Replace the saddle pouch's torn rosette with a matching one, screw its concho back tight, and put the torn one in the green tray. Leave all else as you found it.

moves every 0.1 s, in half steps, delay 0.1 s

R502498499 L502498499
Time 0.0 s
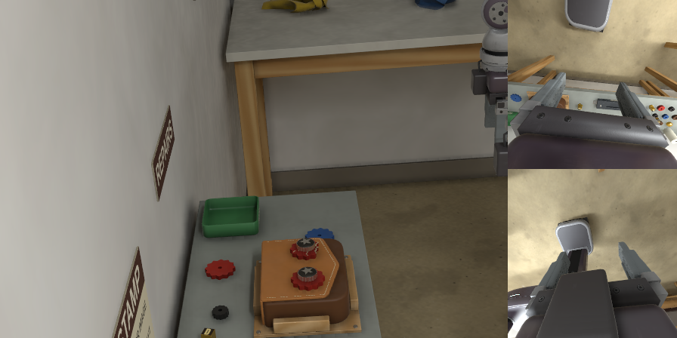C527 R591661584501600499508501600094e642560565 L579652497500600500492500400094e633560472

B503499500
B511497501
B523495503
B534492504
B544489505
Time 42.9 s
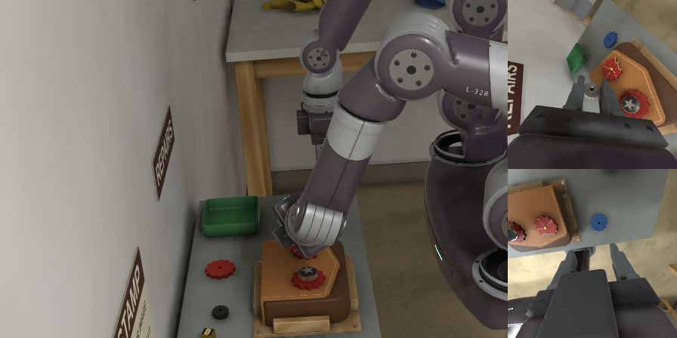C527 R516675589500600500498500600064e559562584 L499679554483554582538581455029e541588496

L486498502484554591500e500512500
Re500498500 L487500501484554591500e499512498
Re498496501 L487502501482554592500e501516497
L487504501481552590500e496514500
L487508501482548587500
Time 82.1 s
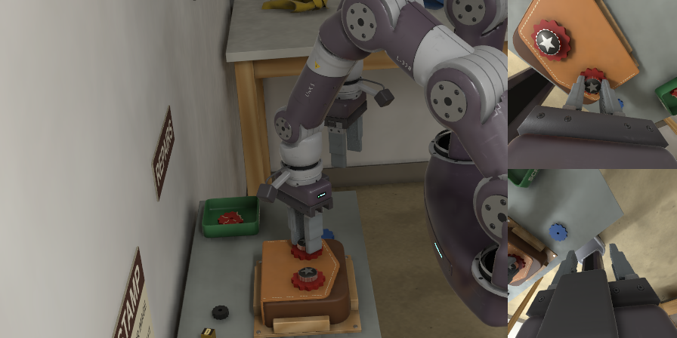C527 R528681616500600500548500587062e560565594 L506694562499600500449500586030e536583529

L502498499500616500500
L502498499498616501500
L502498499498610501500
L501498497500568500500
L501498497500524500500
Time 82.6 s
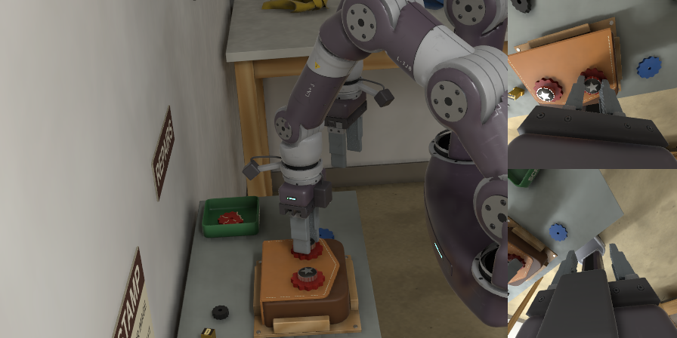C527 R528681616500600500548500587062e560565594 L506694562500600500550500587030e536583529

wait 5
L503498497
hold
hold
L501498497500450500510
L500498496500402500500
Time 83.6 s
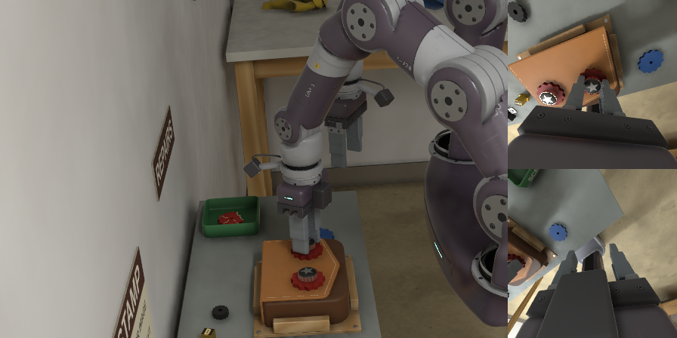C527 R528681616500600500548500587062e560565594 L506694562499600500547500588030e536583529

L500498496500384500500
L501498497502384499500
L501498497501384502500
L501498497501384502500
L501498497500384500500
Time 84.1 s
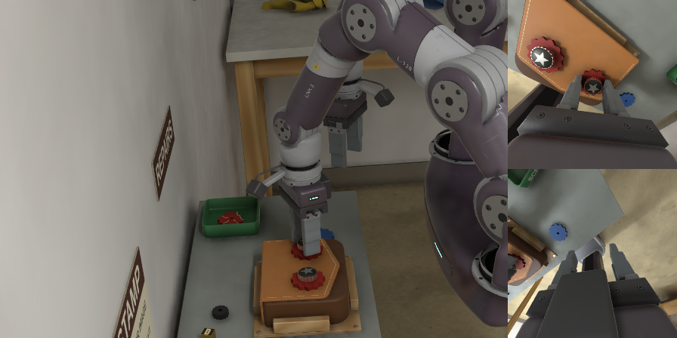C527 R528681616500600500548500587062e560565594 L505694562499600500445500583040e536583529

L501498497502382499500
L502498499502382499500
L502498499500384500500
L501498497500384500500
L503500497501384502500
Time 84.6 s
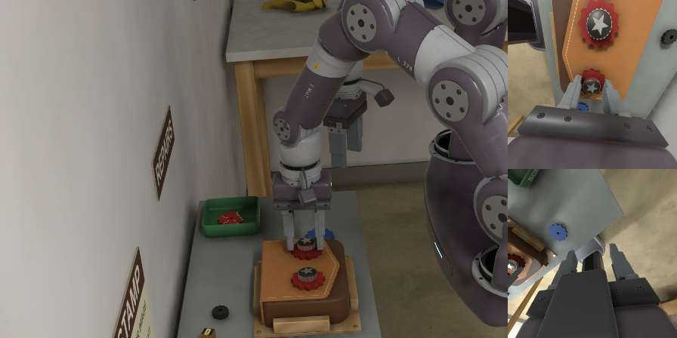C527 R528681616500600500548500587062e560565594 L505693562500600500400500499040e536583529

L503500497501384502500
L502498499502384499500
L502498499502384499500
L501498497500384500500
L501498497500384500500
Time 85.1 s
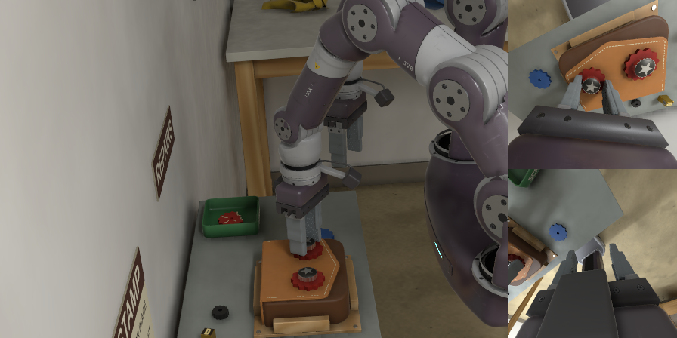C527 R528681616500600500548500587062e560565594 L505694562500600500466500406040e536584529

L501498497503384501500
L501498497503384501500
L502498499503384501500
L502498499500384500500
L502498499500384500500
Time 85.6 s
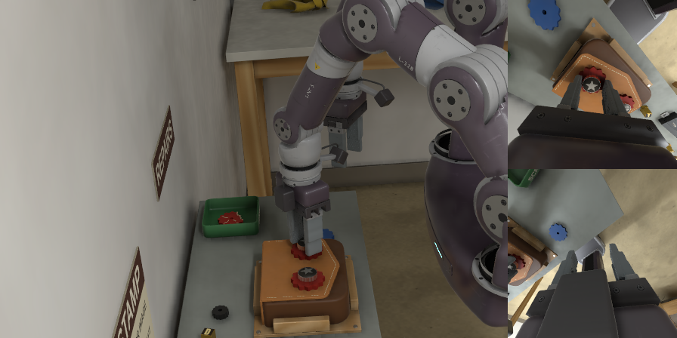C527 R528681616500600500548500587062e560565594 L505693562500600500560501420040e536584528

L501498497501384502500
L501498497503382501500
L503498497503382501500
L502498499500392500500
L502500499500432500500
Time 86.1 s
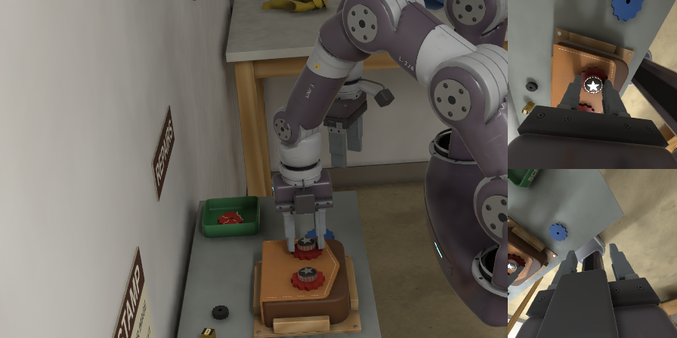C527 R528681616500600500548500587062e560565594 L505693562500600500599500517040e536584528

L502500499500476500500
hold
hold
hold
L501498497500548500485
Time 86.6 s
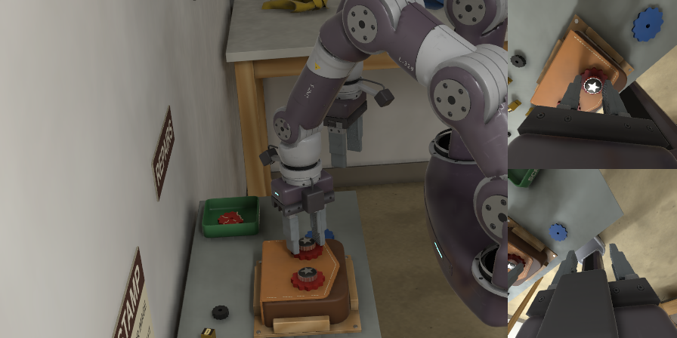C527 R528681616500600500548500587062e560565594 L505694562500600500589500545040e536584529

L501498497500598500500
L501498497500616500500
L503498497500616500500
L503498497500616500500
L503498497498616501492
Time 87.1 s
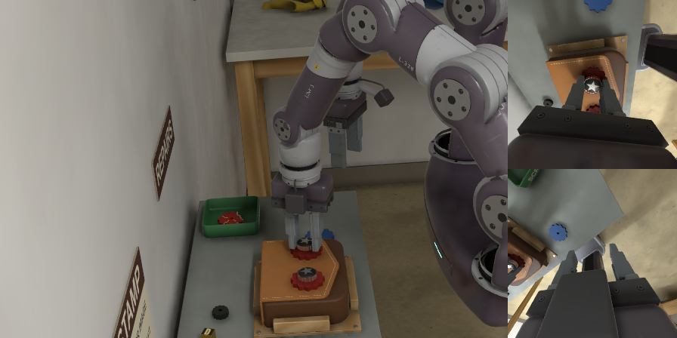C527 R528681616500600500549500587062e560565594 L505694562500600500591500458030e536584528

L503498497498618501500
L503498497498616501500
L503498497497616499500
L502498495497618499500
L502498495497616499500
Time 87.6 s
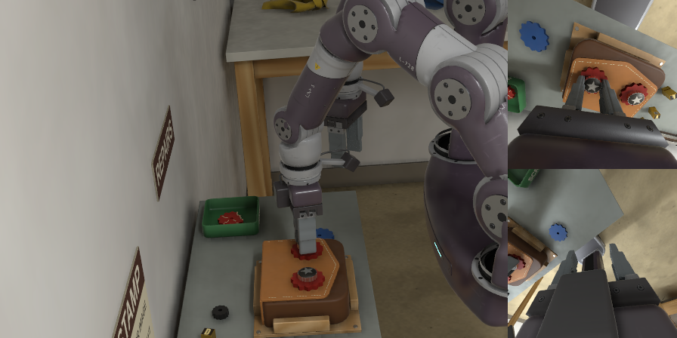C527 R528681616500600500548500587062e560565594 L505694562499600501504501400030e536584528

L504498494497616499500
L504498494497618499500
L503498492498618501500
L503498492496616502500
L503498492496616502500
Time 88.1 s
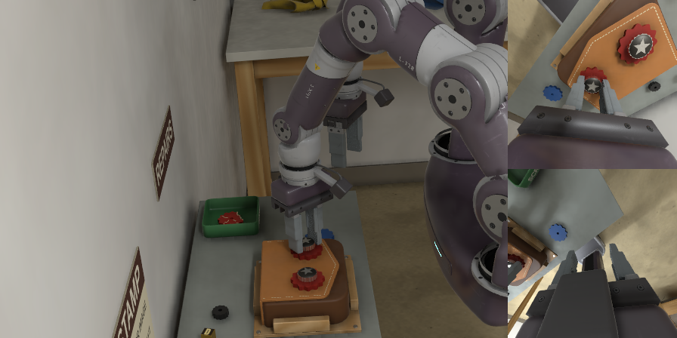C527 R528681616500600500548500587062e560565594 L505693563500600502413500452030e536584528

L503500492496616502500
L503500492496616502500
L503500492496616502500
L503500492498618501500
L501500493498618501500
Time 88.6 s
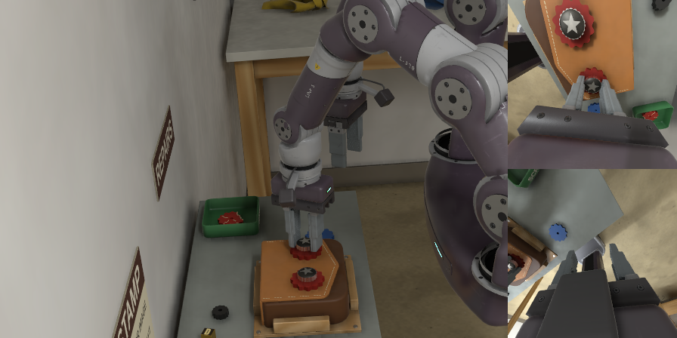C527 R528681616500600500548500587062e560565594 L505694563500600501417499556030e536584528

L501498493498616501500
L501498493498616501500
L501498493498616501500
L502498495496618502500
L502498495496608502500
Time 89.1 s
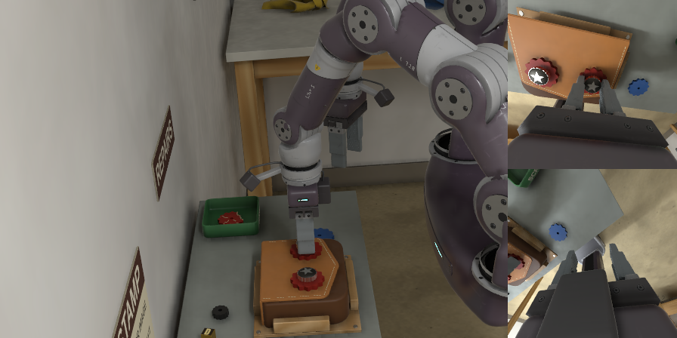C527 R528681616500600500548500587062e560565594 L506694562500600501523499597030e536584528

L500498496498568501500
hold
hold
hold
hold
L503498497500452500510
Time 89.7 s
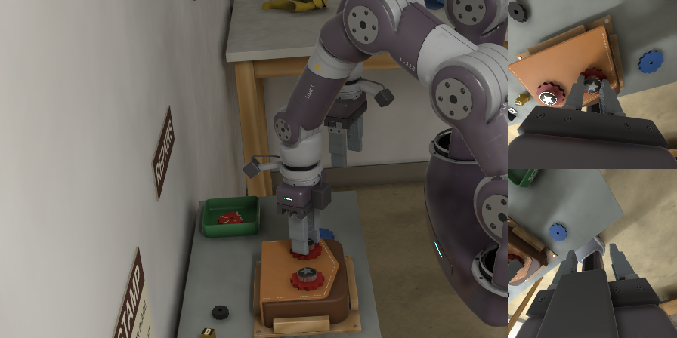C527 R528681616500600500548500587062e560565594 L505694562499600501551500586030e536584528

L503498497500402500509
L501498497500384500500
L502500499500382500500
L502500499500384500500
L502498499500384500500
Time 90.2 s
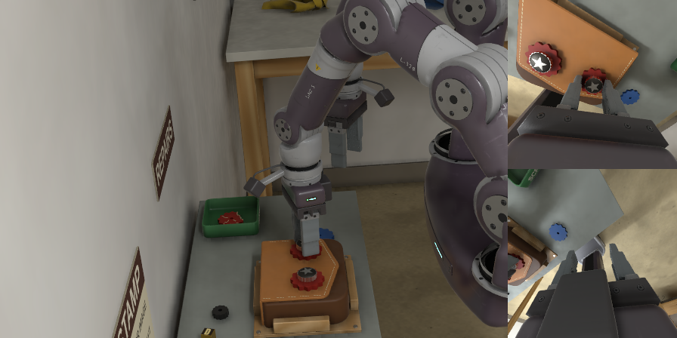C527 R528681616500600500548500587062e560565594 L506694562500600500464500593039e536584528

L502498499500384500500
L502498499501382502500
L501498497501382502500
L501498497502384499500
L502498499502384499500
